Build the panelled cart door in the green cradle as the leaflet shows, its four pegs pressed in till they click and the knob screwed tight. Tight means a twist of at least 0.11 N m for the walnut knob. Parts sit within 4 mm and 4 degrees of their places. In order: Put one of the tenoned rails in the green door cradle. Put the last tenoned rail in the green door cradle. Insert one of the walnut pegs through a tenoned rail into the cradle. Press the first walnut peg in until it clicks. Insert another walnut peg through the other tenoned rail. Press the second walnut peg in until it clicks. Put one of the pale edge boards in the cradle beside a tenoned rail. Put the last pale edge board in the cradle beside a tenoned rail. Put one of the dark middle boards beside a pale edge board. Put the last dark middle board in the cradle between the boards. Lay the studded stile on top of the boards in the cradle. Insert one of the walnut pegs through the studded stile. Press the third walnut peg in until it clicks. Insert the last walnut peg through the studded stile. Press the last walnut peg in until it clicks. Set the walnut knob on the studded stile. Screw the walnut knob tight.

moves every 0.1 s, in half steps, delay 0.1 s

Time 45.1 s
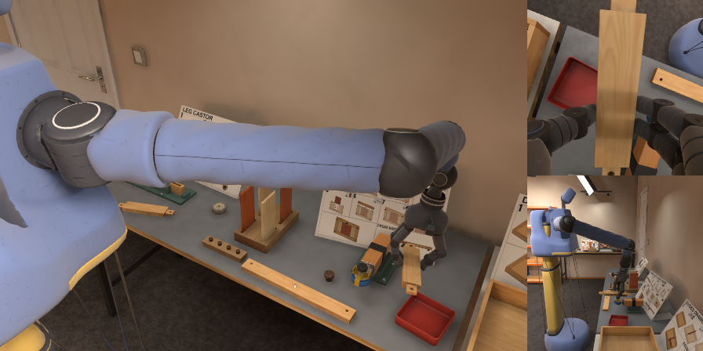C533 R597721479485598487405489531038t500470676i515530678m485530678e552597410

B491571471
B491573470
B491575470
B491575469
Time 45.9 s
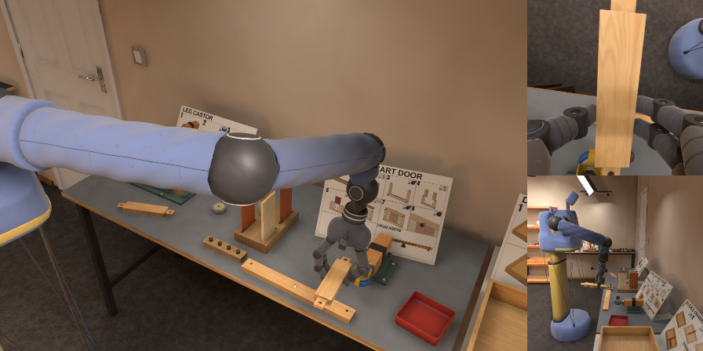C533 R540721467483598490413489548038t500470676i515530678m485530678e479597408

B491573470
B491570471
B491569472
B491567473
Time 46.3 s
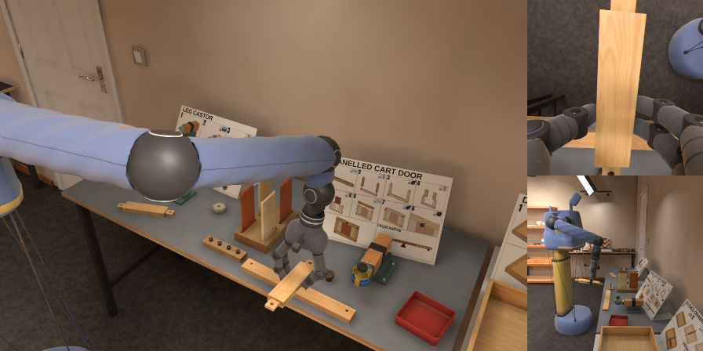C533 R516721465482598491417489554038t500470676i515530678m485530678e455597410

B492564474
B493560475
B493556477
B493553478
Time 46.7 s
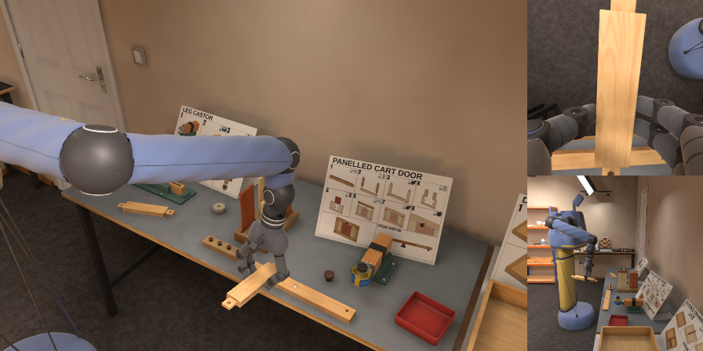C533 R490721465481598493422489561038t500470676i515530678m485530678e420597416

B493548480
B494544482
B495540484
B495534486
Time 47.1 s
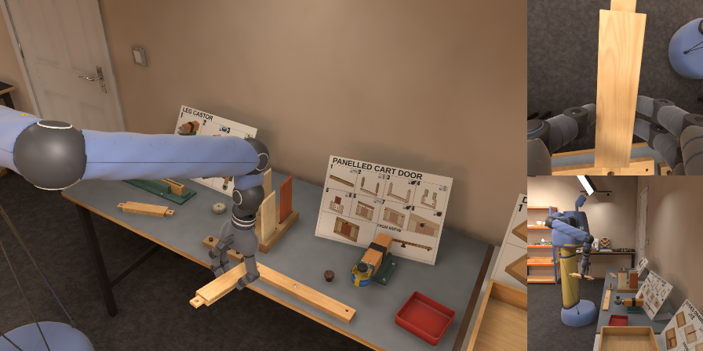C533 R473721466481598494425489565038t500470676i515530678m485530678e401597421

B495530488
B497524490
B498519492
B498513495
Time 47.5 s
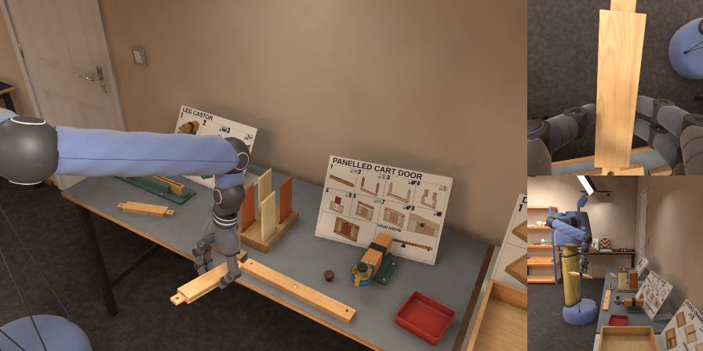C533 R463721467481598495427489568038t500470676i515530678m485530678e390597425

B499507497
hold
hold
hold
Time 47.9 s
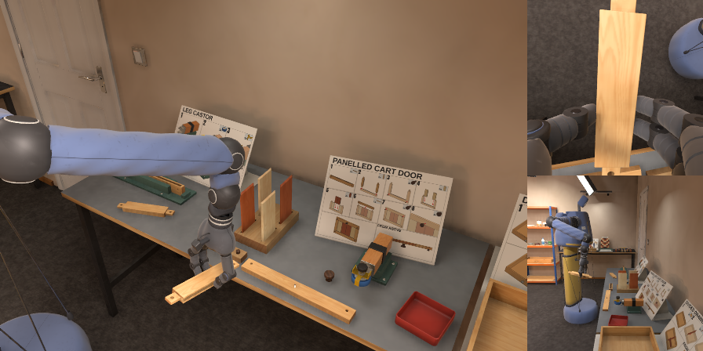C533 R462721467481598495428489568038t500470676i515530678m485530678e388597425

hold
hold
R480492552510520514500e524494531
R465490600521542527500e536500550
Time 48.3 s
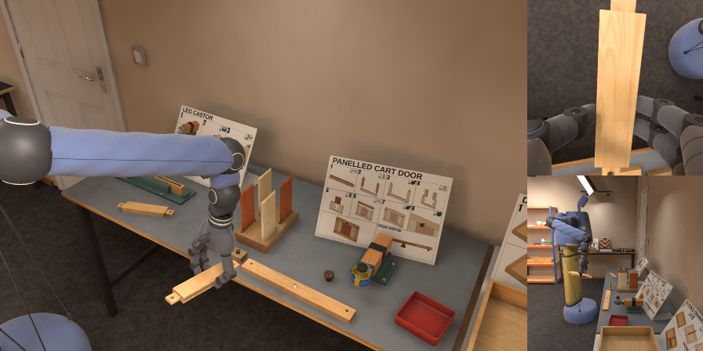C533 R461721468480598496429488569038t500470676i515530678m485530678e388597425

R461488622522550533500e537506554
R458490621525550534500e526518538
R456490619527550534500
R455492617527550534500
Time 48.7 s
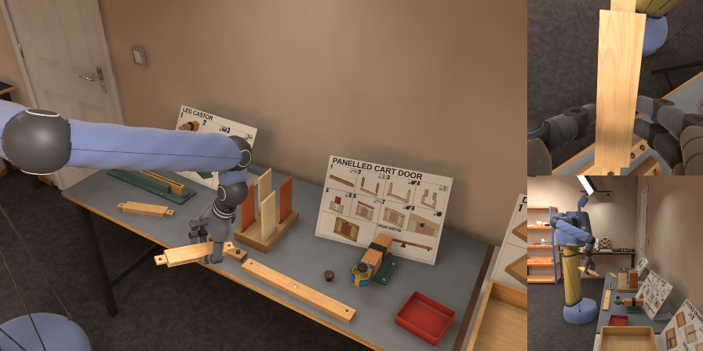C533 R453719494461589523463462585038t500470676i515530678m485530678e393597433

R453494618527550534500
R453496618527550534500
R457498609526548530500e477552465
R462500597522542527500e471546465
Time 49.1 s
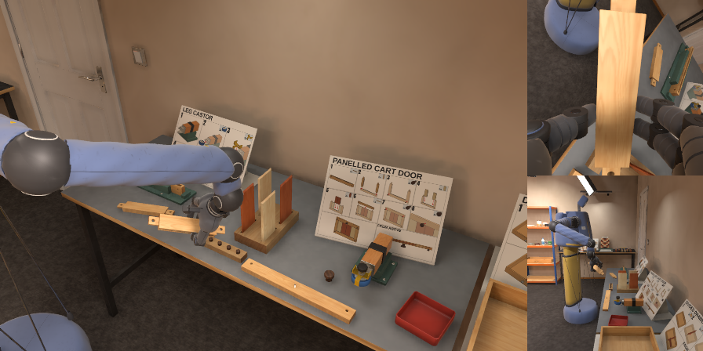C533 R444719520454572552504444583038t500470676i515530678m485530678e391607430

R466498589522540525500
R466500583521538523500
R467498579521536523500
R467500579519536522500
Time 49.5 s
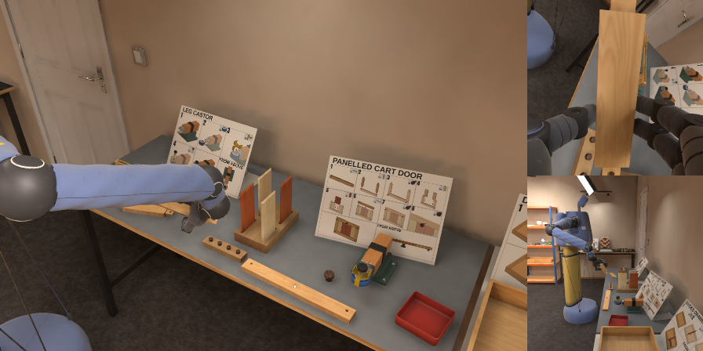C533 R438719539460556572535437569038t500470676i515530678m485530678e385616422

R465500581519536522500
R465498581519538522500e469540474
R465498581521538521500e476540482
R463498588521540523500
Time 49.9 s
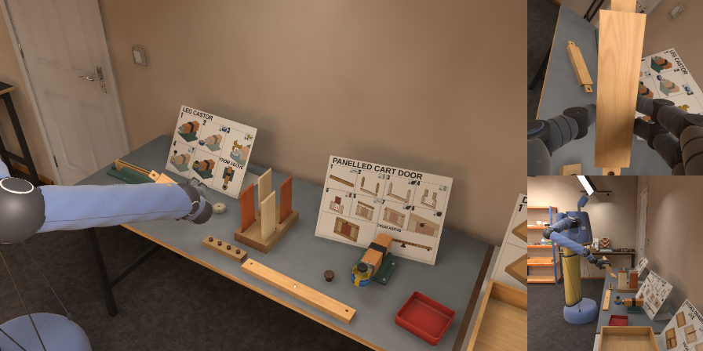C533 R432719557471541586561438550038t500470676i515530678m485530678e379625417

R461500593522540525500
R455502603522544527500
R452504614526550530500
R448506622526554532500e491596532
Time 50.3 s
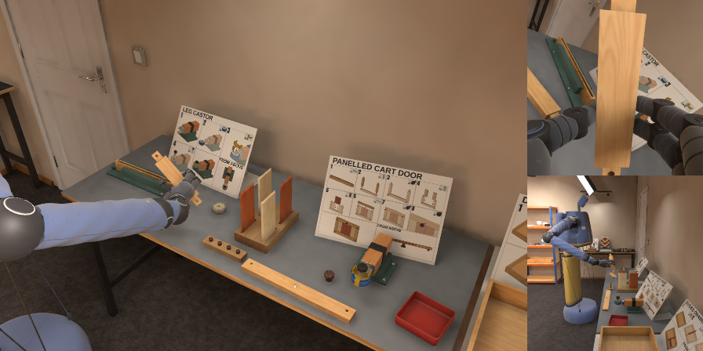C533 R423719581496522597585449515038t500470676i515530678m485530678e375640417

R449510623526554532500e493608548
R450512621526552532500e490624564
R451516617526550532500e483638576
R453516610523548529500e475640585
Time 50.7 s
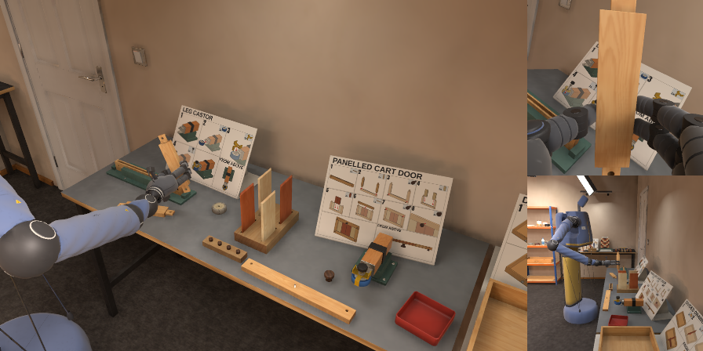C533 R415721604524509597593468480038t500470676i515530678m485530678e374657426

R458514600520544525500e468636591
R461514593519540523500e462630597
R465528581516536520500e455622597
R470542569514530519500e450610594
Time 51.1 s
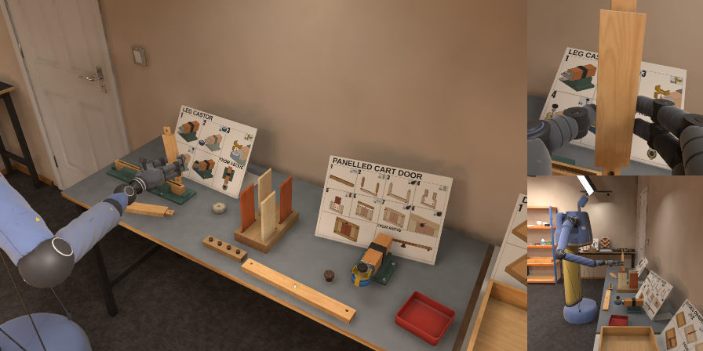C533 R408726626552502585585493448038t500470676i515530678m485530678e366691450

R479536544508520512500
R489516518
hold
R498498499500502500500
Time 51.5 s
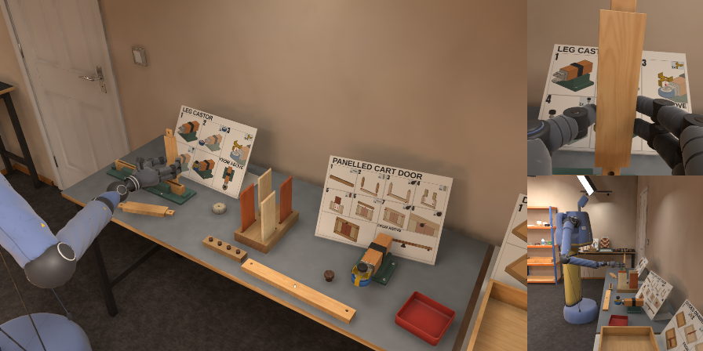C533 R405731632559502581581499441038t500470676i515530678m485530678e361700458

R498498501
hold
hold
hold
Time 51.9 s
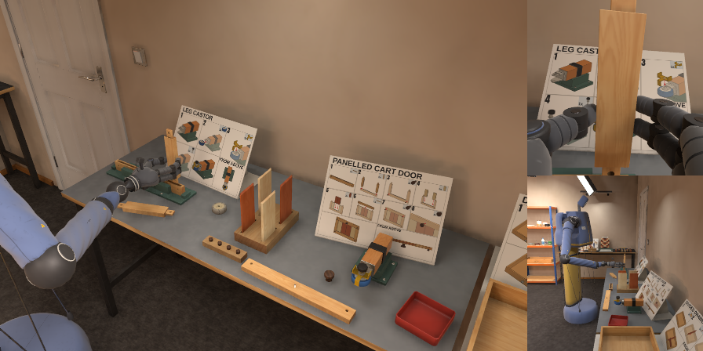C533 R406732632559502580580499441038t500470676i515530678m485530678e361701458

R498498501t500521493i500481494
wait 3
R501500502501500498500
R503502503
R506502505501500498500
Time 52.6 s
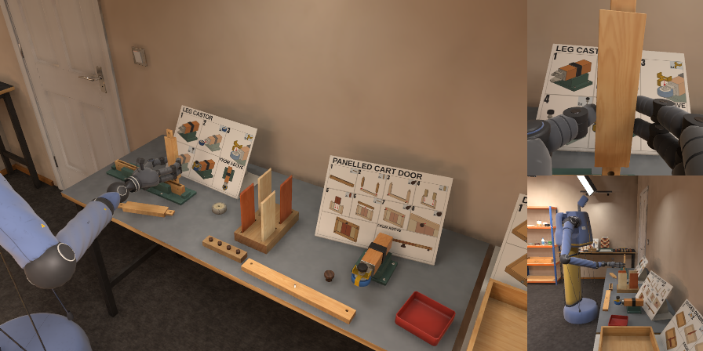C533 R406732632559501580580499441038t500470676i515530678m485530678e361701458

R507500504
R506502505502500499500
R502506501
R498510501
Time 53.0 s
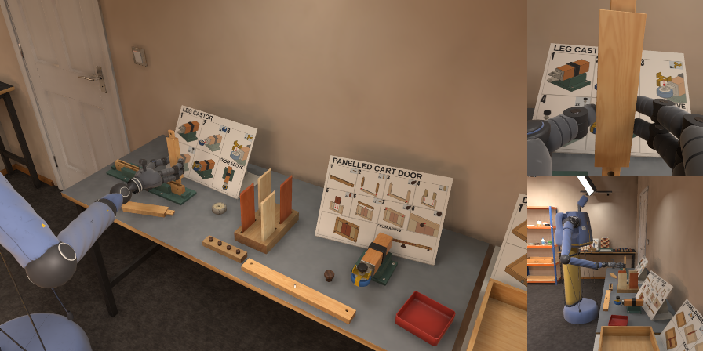C533 R408733633559500580580499441038t500470676i515530678m485530678e361702460

R498508501
R496508501
R498508501
R498508501
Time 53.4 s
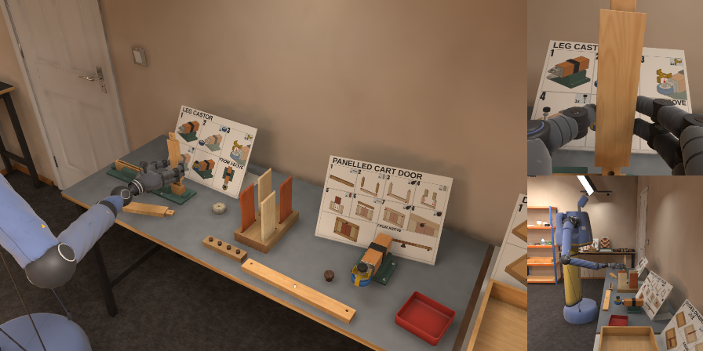C533 R408735633559500580580499441038t500470676i515530678m485530678e360703460

R499512498
R496498501
hold
hold
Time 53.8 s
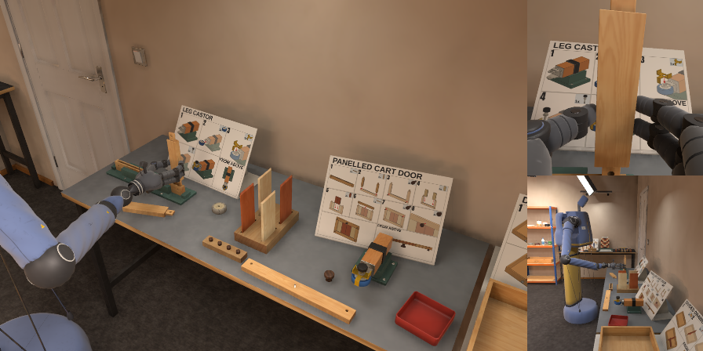C533 R408735633559500580580499441038t500470676i515530678m485530678e360703460

hold
hold
hold
R494494502
R494488500
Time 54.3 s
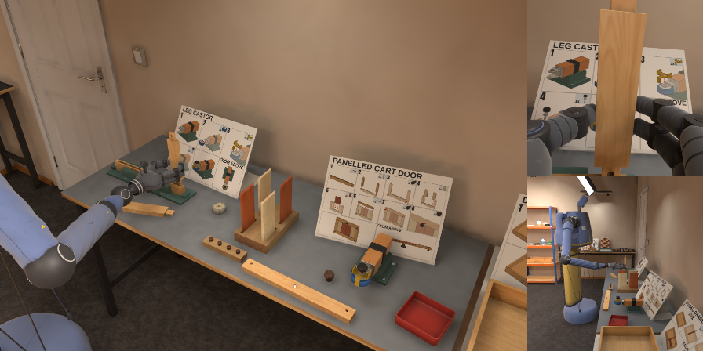C533 R408735633559500580580499441038t500470676i515530678m485530678e360703460

R494482495499502498500
R495482491
R494490493
hold
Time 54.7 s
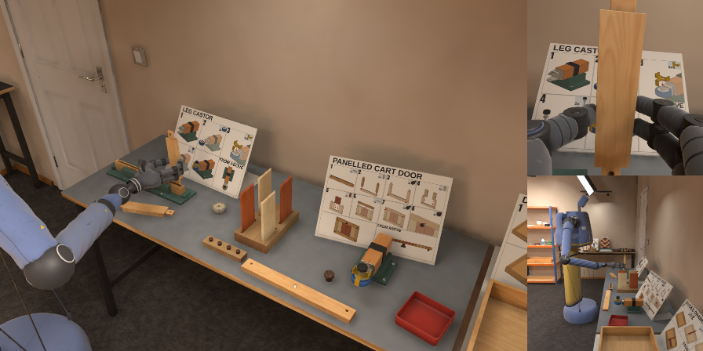C533 R407733631560500580580499440038t500470676i515530678m485530678e360702459

hold
R498496501
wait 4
R498498499
hold
hold
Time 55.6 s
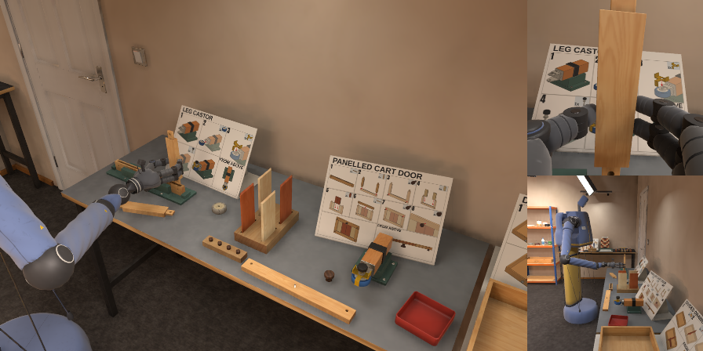C533 R407733631560500580580499440038t500470676i515530678m485530678e359702458

R496496501
R497496503
R500498508
R501502510500498500500
R500506506
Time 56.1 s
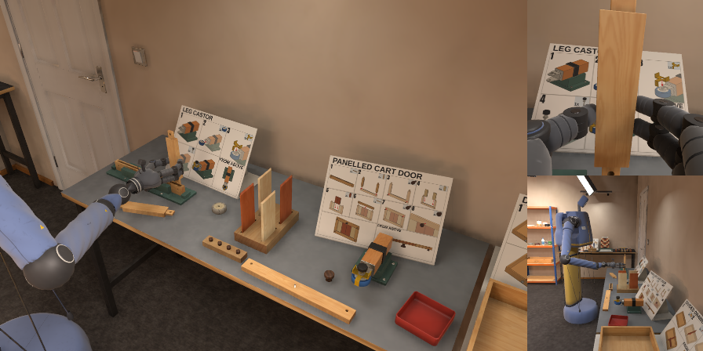C533 R408733632560500580580499440038t500470676i515530678m485530678e360702459

R498508501
R496508499
R496508501
R498508501
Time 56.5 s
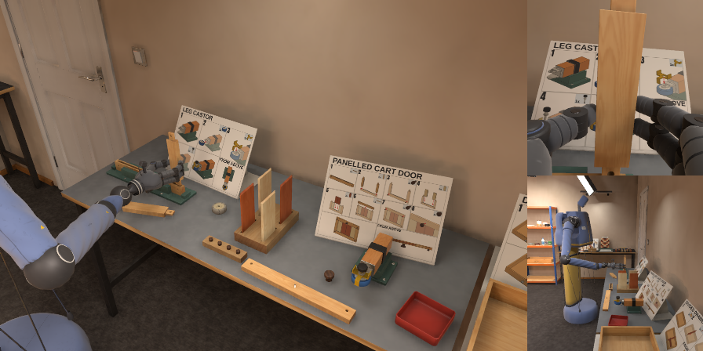C533 R408735632559500580580499441038t500470676i515530678m485530678e359703460

R498508501
R499506498e504496501
R499506498
R500508500
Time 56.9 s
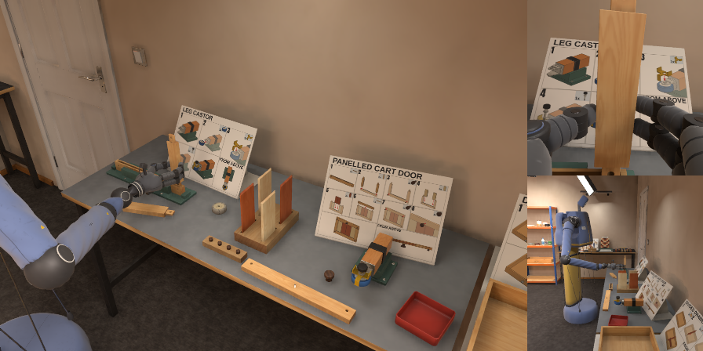C533 R408737632559500580580499441038t500470676i515530678m485530678e359703460

R498508501
R496506501
R496508501
R496508501
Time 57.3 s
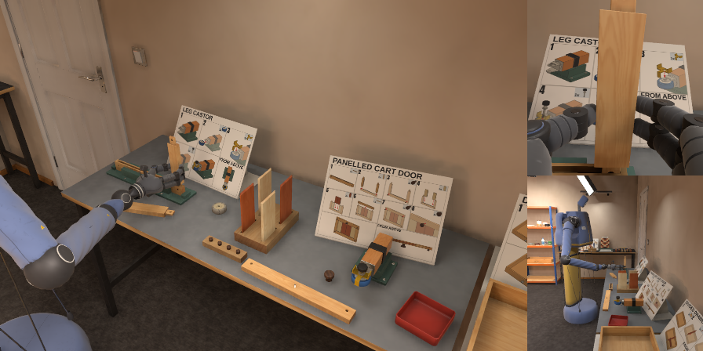C533 R408740632559500580580499441038t500470676i515530678m485530678e358704461

R498508501
R498508501
R498510501
R496508501
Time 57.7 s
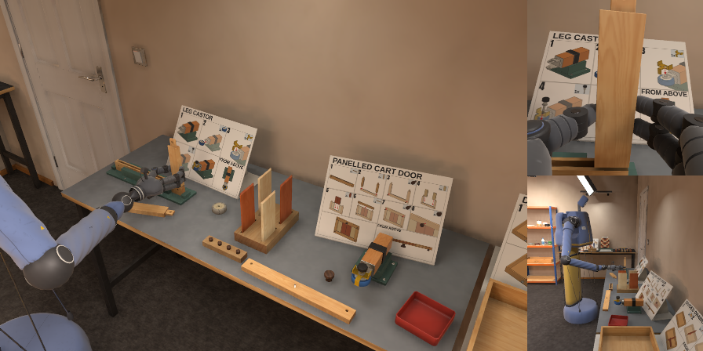C533 R408742632559500580580499441038t500470676i515530678m485530678e358705461

R496506501
R496508501
R496508501
R496496501
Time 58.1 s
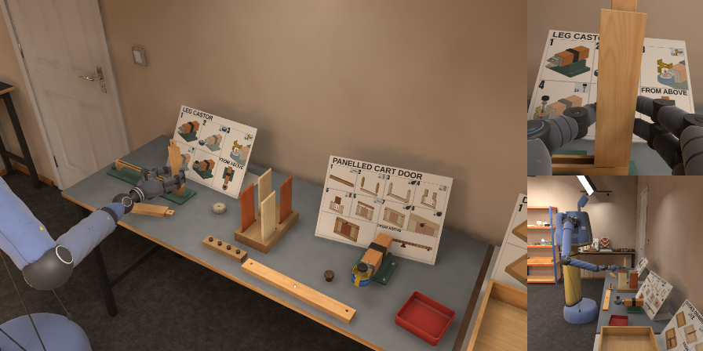C533 R408743632560499580580499440038t500470676i515530678m485530678e357705462

hold
hold
hold
R496498501
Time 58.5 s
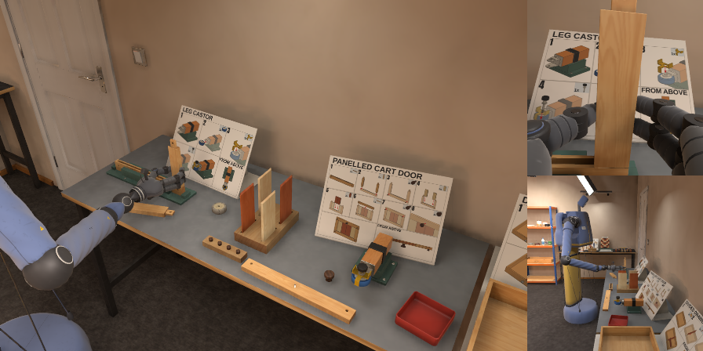C533 R408743632559500580580499441038t500470676i515530678m485530678e357705461

hold
Rt500511497i500490497m500491498
Rt500499500i500499500m500499500
R498496501t500499500i500501500m500501500
R496494501t500498500i500503500m500503500
R496494501t500497500i500504500m500504500
R496494499t500492500i500508500m500508500
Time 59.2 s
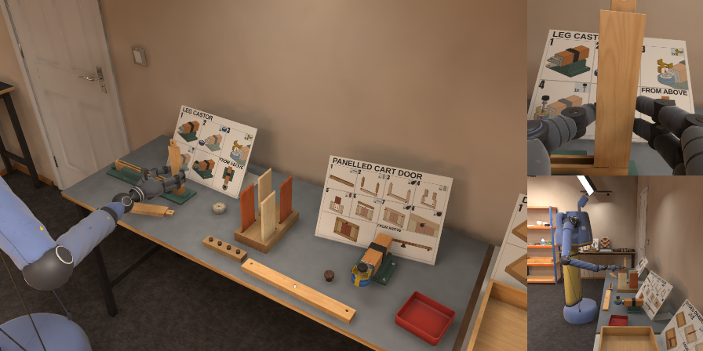C533 R408743632559500580580499441042t500467676i515532678m485532678e357705461

R491496490t500490500i500508500m500509500
R483500476t500493500m500506500
R475500466
R474500462
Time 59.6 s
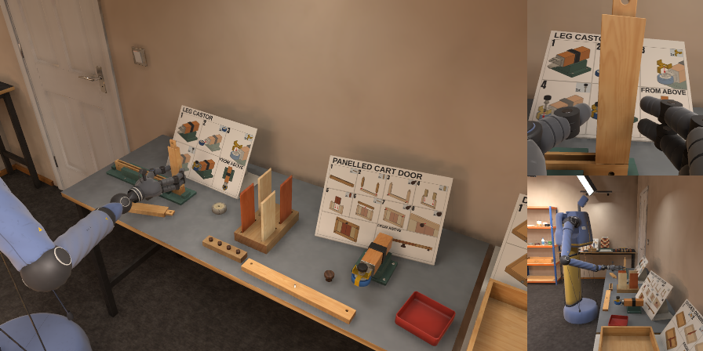C533 R406742630559500580580499441059t500458676i515540678m485540678e356705459

R479500471
R488500487e501494489
hold
hold
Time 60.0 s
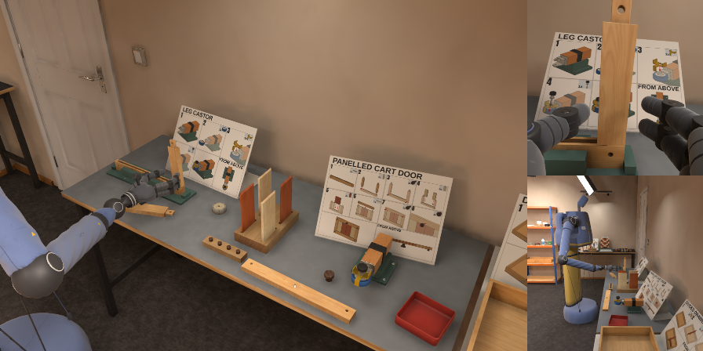C533 R402743624559500581581499441061t500458676i515541678m485541678e355704454

hold
R489494483483482491500
R479492464463464482500
R478492454455456480500
